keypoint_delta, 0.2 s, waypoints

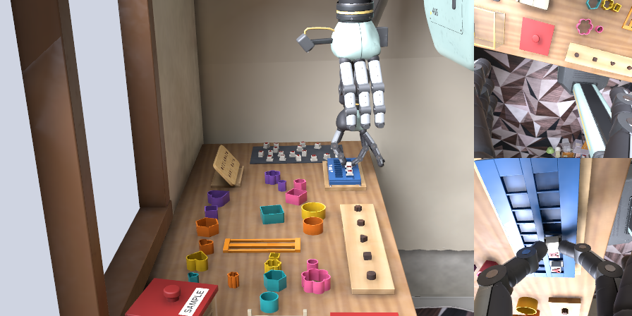R 286 675 1847, -11 97 -20, 99 9 -11, 11, tips 0 -15 145, 23 94 137, 0 13 146, -23 87 141. L 183 317 1127, 0 100 0, -8 0 100, 126, tips 0 76 145, 23 -74 147, 0 -74 147, -23 -74 147. Base. Camera 726, -2 33 94, 100 5 0

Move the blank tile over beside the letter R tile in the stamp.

R500502500511500498490498501t500504499i500500500m500494498r500500500 L500500500500500500500500500 B500500500
